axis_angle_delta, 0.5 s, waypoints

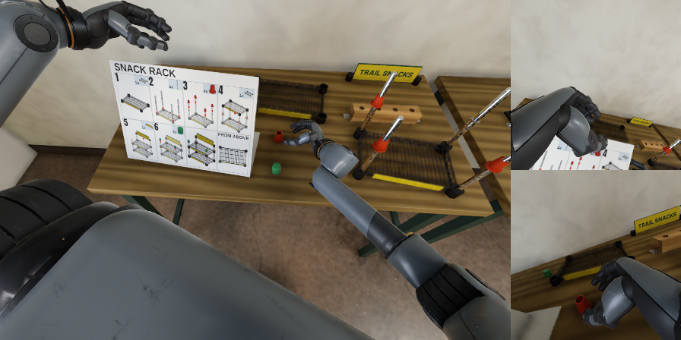R 616 166 50, 0 82 -58, 100 1 1, 46, tips 17 15 124, 26 78 125, 6 78 124, -13 41 67. L 451 439 380, 49 -71 -50, -83 -56 -1, 34, tips 16 -22 124, 26 -72 125, 6 -72 125, -13 -40 66. Base. Camera 111 32 642, 47 25 -85, 47 -88 0

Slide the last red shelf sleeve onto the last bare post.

right position: 0.2 3.8 -2.8; rotation: -0.87 -0.26 -0.43 0.2; gripper: 4.6; thumb: 0.0 -0.1 0.0; index: 0.0 0.0 0.0; middle: 0.0 0.0 0.0; ring: 0.0 0.0 0.0
left position: 0.0 0.1 0.0; gripper: 3.4; thumb: 0.0 0.0 0.0; index: 0.0 -0.1 0.0; middle: 0.0 0.0 0.0; ring: 0.0 0.0 -0.1
